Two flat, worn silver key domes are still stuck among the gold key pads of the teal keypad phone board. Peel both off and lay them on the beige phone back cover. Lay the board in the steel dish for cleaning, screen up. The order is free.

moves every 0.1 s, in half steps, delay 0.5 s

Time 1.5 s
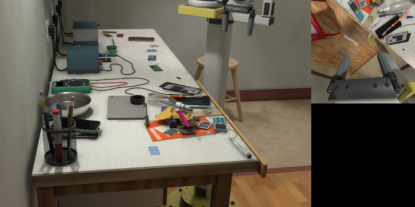C523 R562566548500600500419500558068

hold
R499508497500498500500
R497520492503494499460
R491542484505488498460
R487564473507484498460
R485580468508480497468
R484588466509476495500
R482590465510476497500
R482588465510476497500
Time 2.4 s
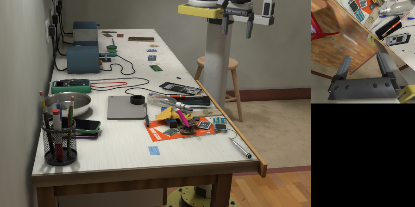C523 R562569547501600501417500555053

R484588466508476497500
R484590466509476495500
R484588466509476495500
R484582466508478497500
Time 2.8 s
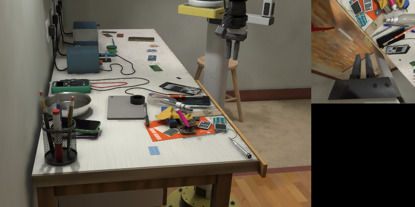C523 R559586540502600508409499542010

R485566473507482498500
R490546481504486500500
R496526490
R497510497500498500500
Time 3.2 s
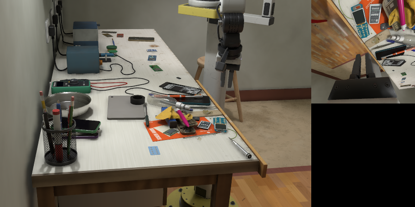C523 R555605533503599516403499525010

hold
hold
hold
R504512500499500502500
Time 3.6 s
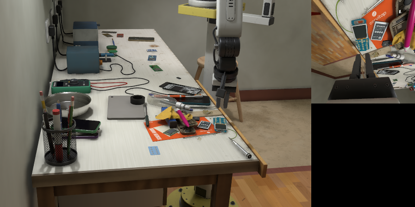C523 R552618528502598520401500513010

R508526501497500503500
R510538502496498505500
R510542502496498505500
R506536500
R503526499499500502500
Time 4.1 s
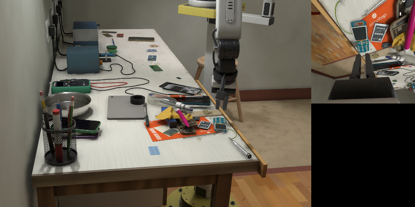C523 R552619527502598520401500512010

hold
R500504500
hold
hold
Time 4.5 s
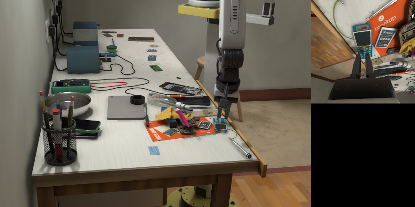C523 R554627528499598518401497511010

hold
R502502501
R502504501
R501506503
R499506502
R499508504
R500512504
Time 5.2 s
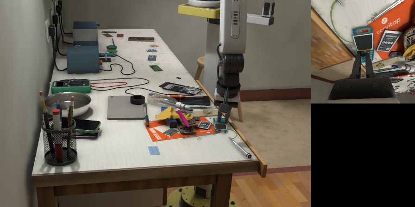C523 R554629528498598518401496511010

R500512506
hold
hold
R500512506501500498497
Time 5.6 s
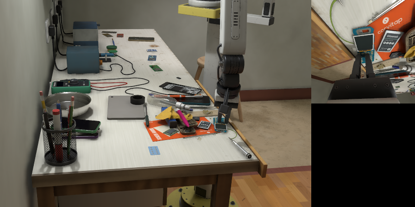C523 R554630528498598518401496511010

hold
hold
hold
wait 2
R500512504
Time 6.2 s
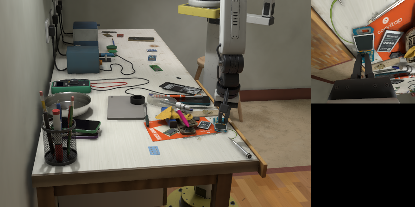C523 R554630528499599517401497511007

R500510504
R500508504502500501500
R501506503
hold
R499504502502500501497
R500502500
R500500500
R500500500500500500507
R500496500
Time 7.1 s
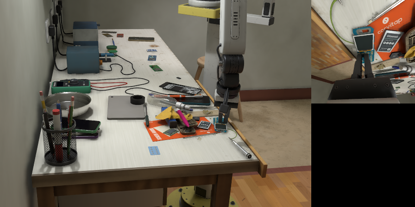C523 R554630528499599517401497511006

R500494500
R500494500
R500494500
R500492500
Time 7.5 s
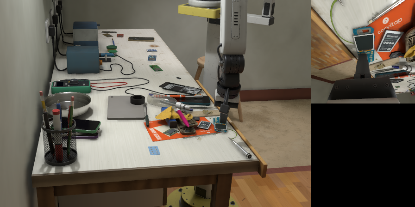C523 R554630528498598518401496511000

hold
hold
hold
R500500500501500498504
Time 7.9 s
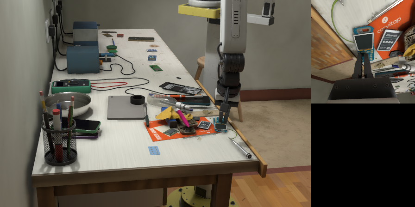C523 R554629528498598518401496511004

hold
hold
hold
hold
